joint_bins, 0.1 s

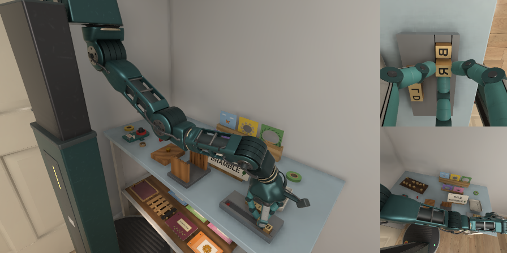R joints 90 52 45 32 -73 125, 136 -598 51, 0 0 -100, -79 61 0, 16, tips 0 -20 152, 17 10 152, -8 5 152. Torso joints 631. Camera -330 -689 538, 72 55 -42, 62 -79 2

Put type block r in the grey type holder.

128 129 124 128 131 127 3 128 128 128 128 128 128 128 128 128 128
